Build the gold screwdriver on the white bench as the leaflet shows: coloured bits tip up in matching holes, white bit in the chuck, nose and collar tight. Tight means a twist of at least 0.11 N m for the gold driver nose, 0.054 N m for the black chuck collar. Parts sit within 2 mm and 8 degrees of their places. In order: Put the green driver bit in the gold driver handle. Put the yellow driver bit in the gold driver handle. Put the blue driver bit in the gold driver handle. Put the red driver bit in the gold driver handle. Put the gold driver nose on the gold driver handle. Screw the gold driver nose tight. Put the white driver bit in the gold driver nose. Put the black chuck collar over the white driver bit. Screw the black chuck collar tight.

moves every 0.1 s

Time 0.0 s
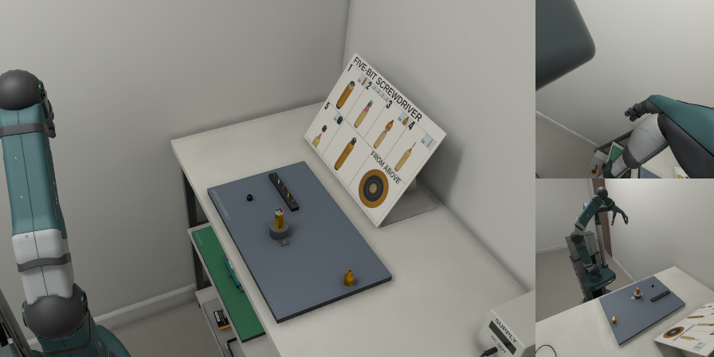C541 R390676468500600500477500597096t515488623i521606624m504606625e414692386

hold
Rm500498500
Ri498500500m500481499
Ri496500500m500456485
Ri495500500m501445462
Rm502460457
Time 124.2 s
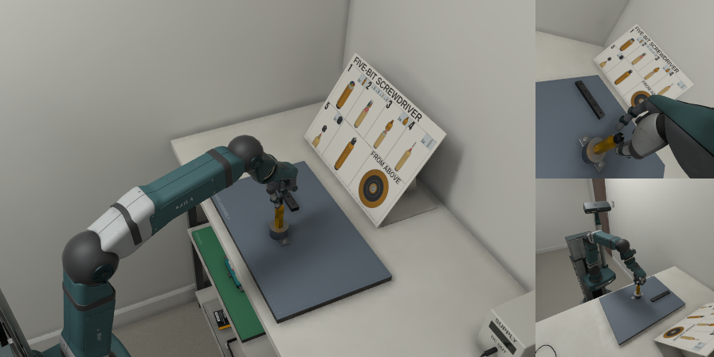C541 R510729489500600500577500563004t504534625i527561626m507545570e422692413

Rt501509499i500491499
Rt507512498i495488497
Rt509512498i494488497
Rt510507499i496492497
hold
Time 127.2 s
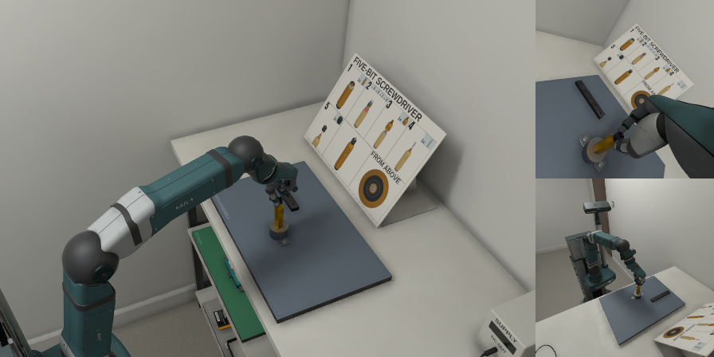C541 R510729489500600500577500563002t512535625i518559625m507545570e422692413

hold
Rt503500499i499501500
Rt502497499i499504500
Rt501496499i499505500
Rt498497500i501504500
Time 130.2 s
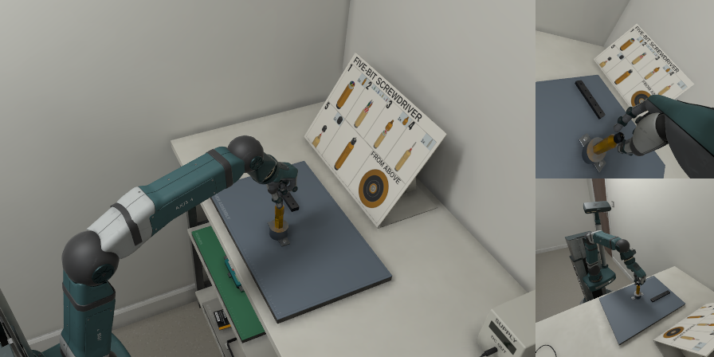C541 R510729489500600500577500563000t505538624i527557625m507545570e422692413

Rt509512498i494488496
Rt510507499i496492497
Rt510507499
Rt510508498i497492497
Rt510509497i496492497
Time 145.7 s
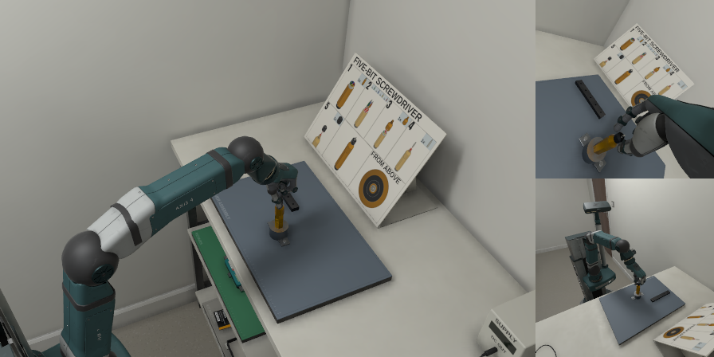C541 R510730489500600500577500563000t504536624i528558625m507545570e422692413

Rt509512498i494488497
Rt510507499i495491498
Ri496492497
Rt510508498
Rt510509497i497492496
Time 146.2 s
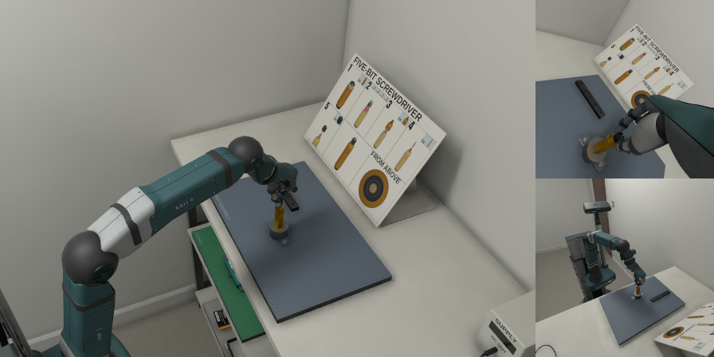C541 R510730489500600500577500563000t508537625i523557626m507545570e422692413

Rt510510496i496491496
Rt510511496i496490496
Ri496490496
Rt509513496i498489496
hold
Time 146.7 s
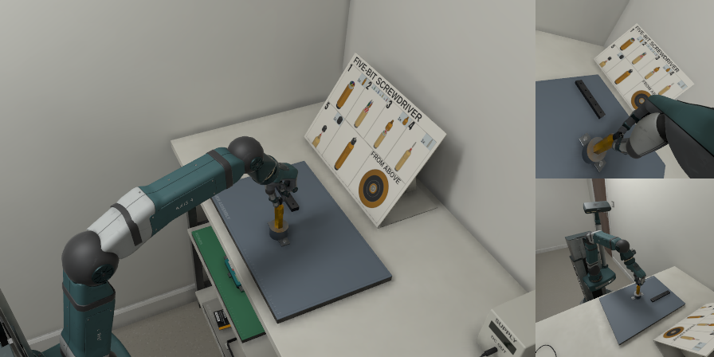C541 R510730489500600500577500563002t515535625i516559625m507545570e422692413

Rt502500499i499501500
Rt501497499i499504500
Rt501496499i499505500
Rt498497500i502504500
Rt492500500i506501500
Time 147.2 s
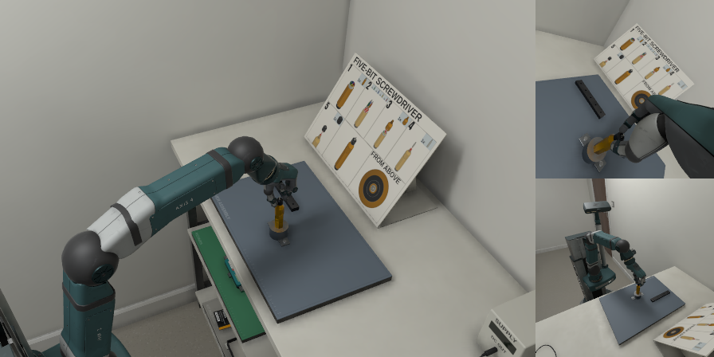C541 R510730489500600500577500563009t516531624i517564625m507545570e422692413

Rt488503500i511497500
Rt488506500i510495500
Rt494507500i505494499
Rt503509499i499491498
Rt509512498i495488497
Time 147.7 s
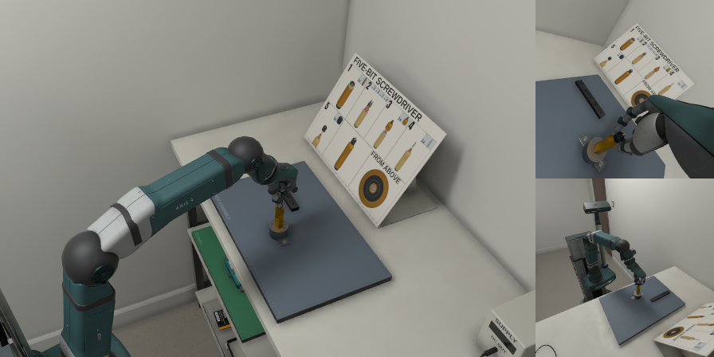C541 R510730489500600500577500563000t505539624i526556625m507545570e422692413

Rt509511498i495489497
Rt510507499i496492498
hold
R500501500t510508498i496492497
Rt510509497i496491496
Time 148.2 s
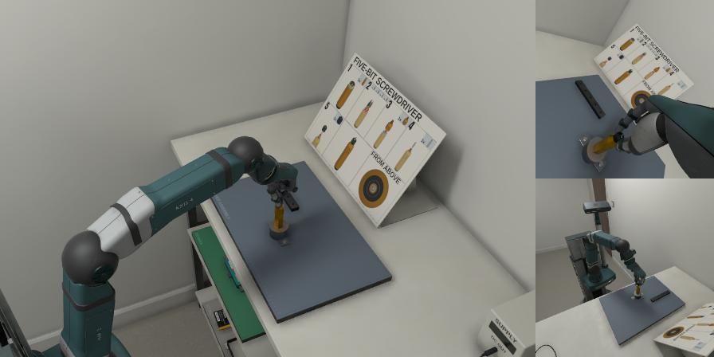C541 R510730489500600500577500563000t508537625i522558626m507545570e422692413

Rt510510496i496490495
Rt510512496i496490496
Rt510513496
hold
hold
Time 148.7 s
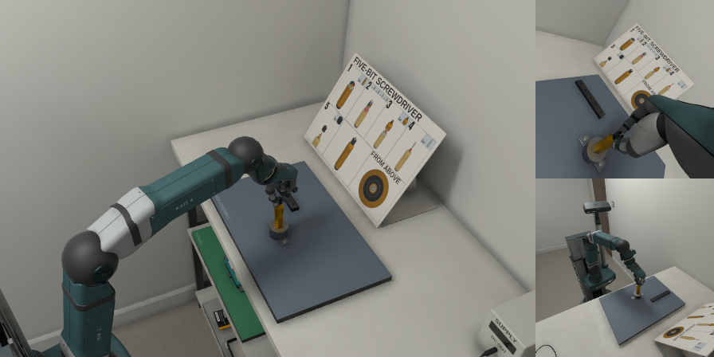C541 R510730489500600500577500563002t515535625i516560626m507545570e422692413

Rt502498499i499503500
Rt502495499i499505500
Rt500496500
Rt495498500i504503500
Rt489502500i509499500
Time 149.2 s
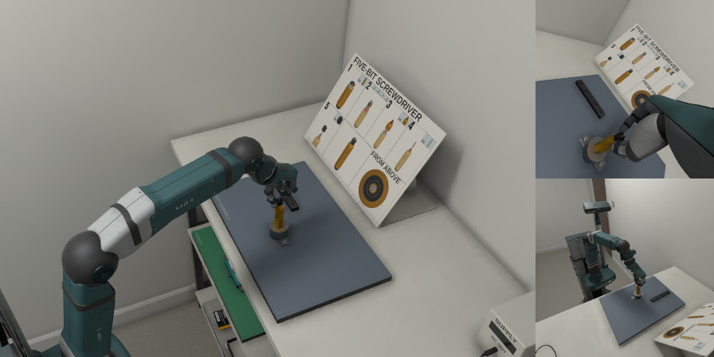C541 R510730489500600500577500563009t514531625i518564626m507545570e422692413

Rt487505500i511496500
Rt492506500i508494500
Rt500508500i502492499
Rt506511498i496489497
Rt509512498i494488496
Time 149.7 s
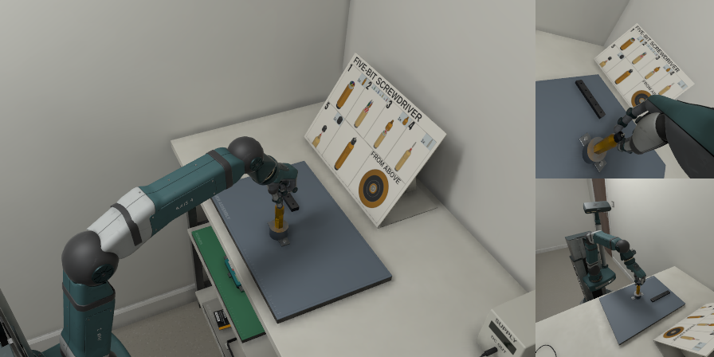C541 R510730489500600500577500563000t505539624i525556625m507545570e422692413

Rt510507499i496492498
Ri497492497
Rt510508498i497492497
Rt510509497i496491496
Rt510510496i496491496
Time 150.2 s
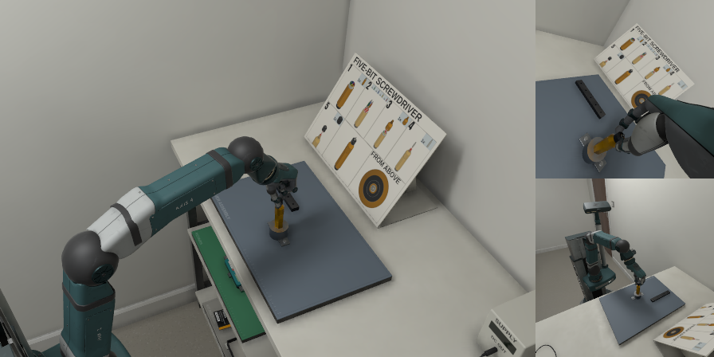C541 R510730489500600500577500563000t509536625i522558626m507545570e422692413

Rt510511496i496490496
Rt510512496i497490496
Ri498489496
Rt507514495
Rt502500499i498502500
